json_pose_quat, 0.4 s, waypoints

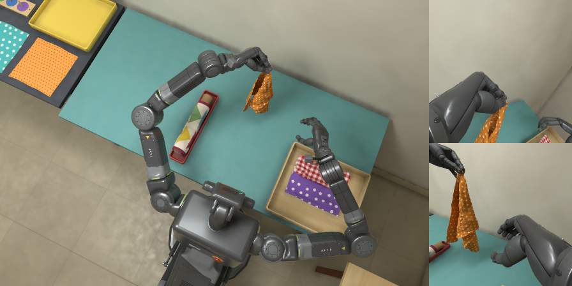R 513 -149 332, 25 62 -75, 92 9 37, 46, tips 14 16 124, 21 77 126, 4 77 125, -12 77 122, -28 79 110. L 605 61 501, 5 -83 -56, -97 8 -21, 0, tips 13 -40 125, 21 -50 125, 3 -48 126, -13 -47 122, -28 -49 109. Base. Camera -26 -13 1626, 26 11 -96, 42 -91 1
{"right": {"position": [0.513, -0.149, 0.332], "rotation": [0.103, -0.584, -0.730, -0.339], "gripper": 0.046, "thumb": [0.014, 0.016, 0.124], "index": [0.021, 0.077, 0.126], "middle": [0.004, 0.077, 0.125], "ring": [-0.012, 0.077, 0.122], "little": [-0.028, 0.079, 0.110]}, "left": {"position": [0.605, 0.061, 0.501], "rotation": [0.275, 0.560, -0.683, 0.380], "gripper": 0.000, "thumb": [0.013, -0.040, 0.125], "index": [0.021, -0.050, 0.125], "middle": [0.003, -0.048, 0.126], "ring": [-0.013, -0.047, 0.122], "little": [-0.028, -0.049, 0.109]}, "base": [0.000, 0.000, 0.000]}

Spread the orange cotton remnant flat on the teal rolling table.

{"right": {"thumb": [0.015, 0.016, 0.124], "middle": [0.004, 0.078, 0.125]}, "left": {"thumb": [0.016, -0.055, 0.120], "index": [0.020, -0.041, 0.122], "middle": [0.004, -0.043, 0.124]}}
